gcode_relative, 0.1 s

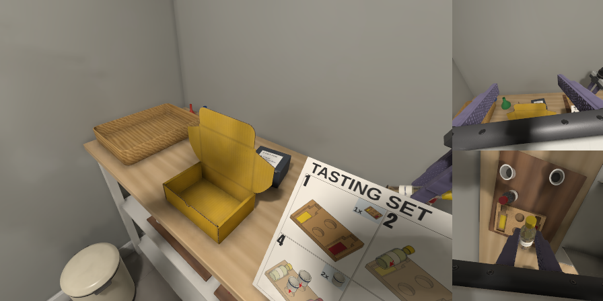R 493 -416 173, 22 8 -97, -81 57 -14, 32. L 453 138 592, 77 -57 -27, -59 -81 3, 128. Base. Camera 158 1 499, 83 1 -56, 1 -100 0

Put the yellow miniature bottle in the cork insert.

T1 G91 G1 X20.4 Y-4.6 Z-7.4 A5.1 B-2.2 C-0.9 S26.1
